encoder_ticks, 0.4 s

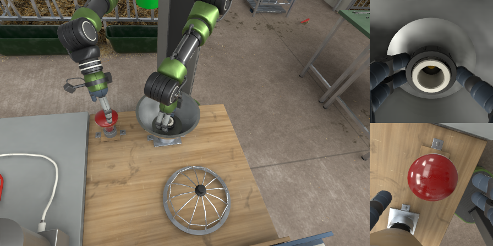R joints -11 18 73 27 -59 136, 614 -75 142, 0 0 -100, -67 -74 0, 93, tips 0 -56 145, 12 54 147, -12 55 147. L joints -10 31 41 2 -111 2, 546 133 80, 1 -2 -100, -99 14 -1, 50, tips 0 34 145, 12 -31 146, -12 -33 147. Torso joints 827. Base. Camera 1019 250 715, -61 -7 -79, -26 96 12
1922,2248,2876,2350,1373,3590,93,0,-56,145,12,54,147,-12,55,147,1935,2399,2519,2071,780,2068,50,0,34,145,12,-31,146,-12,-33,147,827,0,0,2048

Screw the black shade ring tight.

1922,2249,2874,2350,1373,3590,94,0,-56,146,12,55,147,-12,55,147,1855,2318,2650,1686,898,1443,35,0,23,143,12,-25,145,-12,-24,145,827,0,0,2048
